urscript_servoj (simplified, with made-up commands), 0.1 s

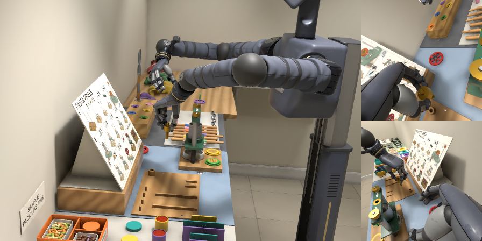R joints 63 65 -59 90 127 -69 -9, 502 -244 1057, -42 53 -73, 78 62 0, 62, tips 14 8 124, 24 85 125, 6 85 125, -10 40 66, -22 39 60. L joints 101 32 -112 105 76 -38 31, 529 24 978, 1 0 -100, -63 78 0, 22, tips 15 -27 124, 24 -64 126, 6 -64 125, -10 -42 57, -22 -41 51. Torso joints 721. Base. Camera 717 1595 1521, -14 -94 -31, -99 13 6
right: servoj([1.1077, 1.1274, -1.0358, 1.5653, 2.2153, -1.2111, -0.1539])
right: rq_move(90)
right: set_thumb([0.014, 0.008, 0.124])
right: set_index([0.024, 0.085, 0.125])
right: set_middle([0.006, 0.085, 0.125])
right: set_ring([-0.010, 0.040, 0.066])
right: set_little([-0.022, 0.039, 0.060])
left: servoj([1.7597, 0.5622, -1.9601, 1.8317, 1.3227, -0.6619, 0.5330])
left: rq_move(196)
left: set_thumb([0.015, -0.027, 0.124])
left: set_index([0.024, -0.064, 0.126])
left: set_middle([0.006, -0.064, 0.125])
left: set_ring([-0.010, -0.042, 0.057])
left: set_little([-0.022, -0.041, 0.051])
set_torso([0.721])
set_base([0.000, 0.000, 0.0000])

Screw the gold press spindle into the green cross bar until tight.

right: servoj([1.1089, 1.1284, -1.0351, 1.5662, 2.2157, -1.2122, -0.1522])
right: set_thumb([0.015, 0.007, 0.124])
right: set_little([-0.021, 0.040, 0.059])
left: servoj([1.8234, 0.5135, -1.9187, 1.9547, 1.1695, -0.8207, 0.9213])
left: rq_move(236)
left: set_thumb([0.017, -0.046, 0.119])
left: set_index([0.022, -0.054, 0.122])
left: set_middle([0.006, -0.056, 0.122])
left: set_ring([-0.011, -0.042, 0.056])
left: set_little([-0.021, -0.041, 0.051])
set_torso([0.720])
set_base([0.000, 0.000, 0.0003])
